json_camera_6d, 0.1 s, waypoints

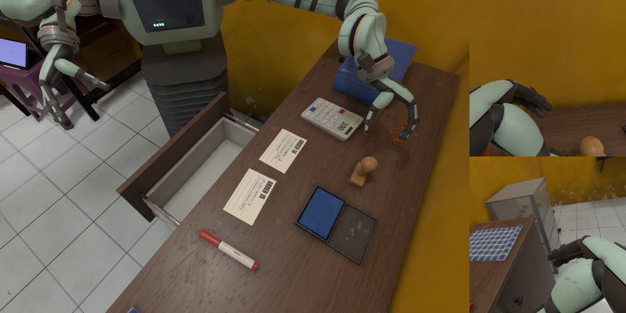R -290 -103 449, 69 70 18, -67 71 -22, 81, tips 13 -10 103, 18 89 104, 3 90 105. L 321 -54 495, -12 93 34, -97 -19 16, 57, tips 13 -5 105, 18 -74 106, 3 -74 105. Camera 1313, -4 -56 -83
{"right": {"position": [-0.290, -0.103, 0.449], "rotation": [0.281, -0.035, -0.959, -0.667, 0.711, -0.222], "gripper": 0.081, "thumb": [0.013, -0.010, 0.103], "index": [0.018, 0.089, 0.104], "middle": [0.003, 0.090, 0.105]}, "left": {"position": [0.321, -0.054, 0.495], "rotation": [-0.217, 0.309, -0.926, -0.968, -0.189, 0.164], "gripper": 0.057, "thumb": [0.013, -0.005, 0.105], "index": [0.018, -0.074, 0.106], "middle": [0.003, -0.074, 0.105]}}

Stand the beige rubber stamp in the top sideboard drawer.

{"right": {"position": [-0.290, -0.104, 0.449], "rotation": [0.281, -0.037, -0.959, -0.666, 0.712, -0.222], "gripper": 0.081, "thumb": [0.013, -0.010, 0.103], "index": [0.018, 0.089, 0.104], "middle": [0.003, 0.090, 0.105]}, "left": {"position": [0.320, -0.050, 0.497], "rotation": [-0.217, 0.306, -0.927, -0.968, -0.187, 0.165], "gripper": 0.057, "thumb": [0.013, -0.004, 0.105], "index": [0.018, -0.074, 0.106], "middle": [0.003, -0.074, 0.105]}}
